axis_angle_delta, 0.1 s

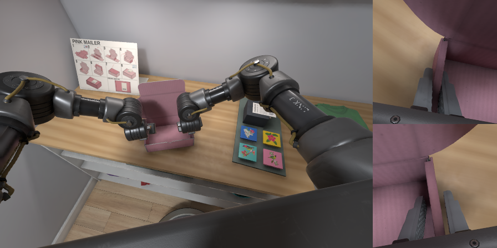R 568 -107 33, 56 -10 -82, 2 -99 14, 26. L 568 113 47, 59 1 -81, -1 -100 -2, 9. Head -10 53. Camera 118 -12 648, 60 -10 -80, -17 -98 0

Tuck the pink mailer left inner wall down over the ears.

right position: 0.3 -0.2 -0.9; rotation: -0.04 -0.92 -0.40 1.4
left position: 0.0 0.0 -1.3; rotation: 0.70 0.52 0.49 1.7; gripper: 0.5
